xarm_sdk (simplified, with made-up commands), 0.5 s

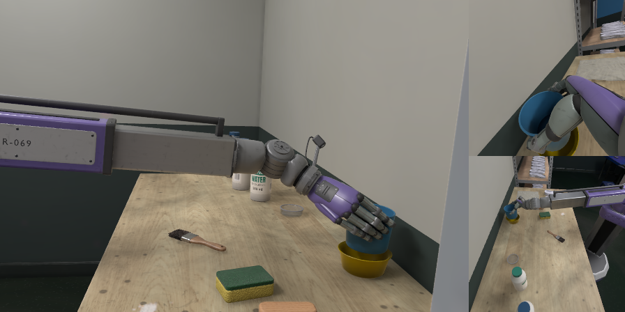R 624 -660 1022, 64 -51 -58, -62 -78 0, 90, tips 14 -9 122, 21 100 120, 4 91 123, -12 91 120, -27 91 103. Camera -203 -852 1290, 83 53 -19, 55 -84 4
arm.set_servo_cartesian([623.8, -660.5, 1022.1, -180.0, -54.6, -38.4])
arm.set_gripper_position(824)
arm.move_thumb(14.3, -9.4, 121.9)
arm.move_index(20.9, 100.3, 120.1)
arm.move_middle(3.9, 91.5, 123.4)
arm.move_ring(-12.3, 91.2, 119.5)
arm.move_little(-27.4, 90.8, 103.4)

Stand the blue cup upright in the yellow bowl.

arm.set_servo_cartesian([623.2, -658.7, 1018.8, -180.4, -55.0, -38.0])
arm.set_gripper_position(686)
arm.move_thumb(13.4, 8.8, 124.9)
arm.move_index(20.1, 93.7, 122.1)
arm.move_middle(5.3, 80.5, 122.4)
arm.move_ring(-12.2, 90.9, 119.6)
arm.move_little(-27.4, 91.4, 103.4)
